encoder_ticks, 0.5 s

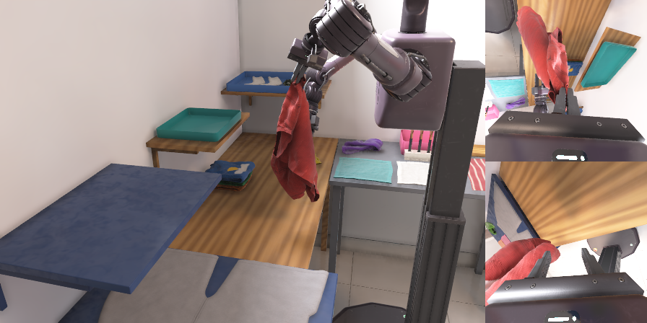R joints 98 71 -123 120 -39 12 -20, 393 -164 1048, 5 57 -82, -39 -75 -54, 60. L joints 134 51 -89 136 -69 18 103, 389 53 1354, 42 -38 -82, 91 18 39, 3. Torso joints 898. Base. Camera 161 1365 1624, 28 -88 -39, -96 -29 -3
3165,2856,644,3415,1604,2184,1822,60,3567,2625,1041,3596,1267,2247,3224,3,898,0,0,2048

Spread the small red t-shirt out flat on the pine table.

3131,2913,656,3378,1630,2275,1936,60,3567,2625,1041,3596,1267,2247,3224,0,898,0,0,2048
